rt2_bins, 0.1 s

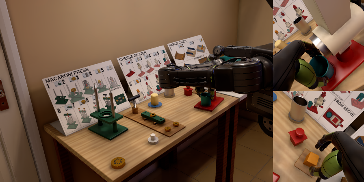R 673 -114 70, -9 13 -99, 85 53 -1, 49, tips 15 14 124, 23 78 125, 7 79 125, -10 40 66, -21 39 59. L 477 2 69, 3 -15 -99, -98 -19 -1, 52, tips 16 -11 124, 24 -77 125, 6 -78 126, -10 -43 56, -22 -42 51. Base. Camera -495 843 611, 85 -38 -36, -43 -90 -8

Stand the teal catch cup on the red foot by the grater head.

0 128 128 124 128 128 128 144 128 129 128 128 126 128 128 126 128 128 128 128 128 128 128 128 128 128 128 128 128 103 128 130 128 128 126 128 128 126 128 128 128 128 128 128 128 128 128 128
